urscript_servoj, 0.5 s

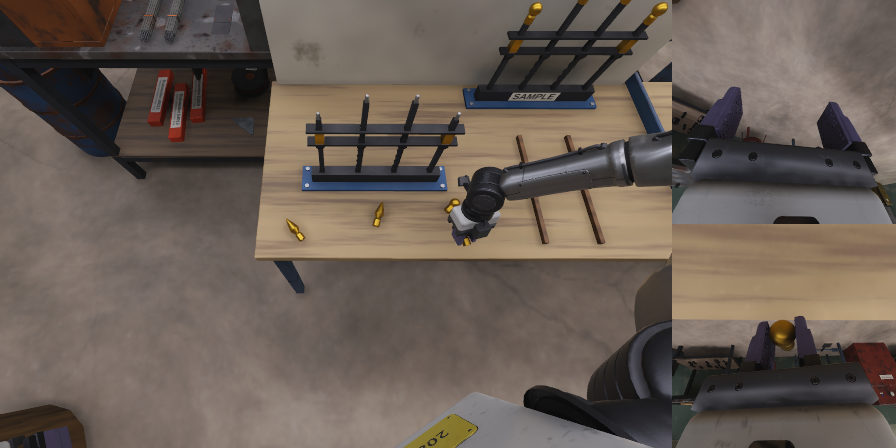R joints 65 74 -119 105 77 -50 -129, 276 -443 62, -23 7 -97, -28 -96 0, 27. L joints -23 59 18 126 63 -100 23, 304 461 238, 0 0 -100, 0 -100 0, 94. Torso joints 471. Base. Head -30 69. Camera 209 -28 814, 32 -18 -93, -50 -87 0
servoj([1.1365, 1.2893, -2.0815, 1.8402, 1.3513, -0.8793, -2.2447]) # right
rq_move(181) # right
servoj([-0.4059, 1.0381, 0.3118, 2.2049, 1.0921, -1.7412, 0.4019]) # left
rq_move(0) # left
set_torso([0.471])
set_base([0.000, 0.000, 0.0000])
set_head([-0.5226, 1.1958])

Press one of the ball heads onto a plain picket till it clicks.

servoj([1.1976, 1.3245, -2.0401, 1.9939, 1.0997, -0.9945, -1.9631]) # right
rq_move(254) # right
set_base([0.000, 0.000, -0.0003])
